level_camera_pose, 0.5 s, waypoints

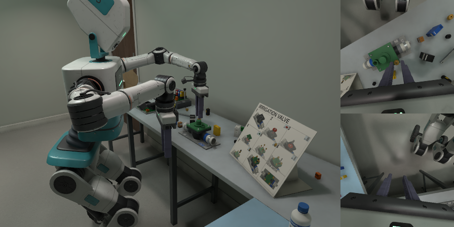R -23 469 814, 0 100 0, -22 0 98, 39. L 149 498 1251, 1 100 0, -26 0 96, 26. Base. Camera 616, -1 36 93, 100 2 0
R494617454500600500478500598039 L537625563501600500474500596026 B500500500

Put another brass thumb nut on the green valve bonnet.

L534617589501600500473500596040
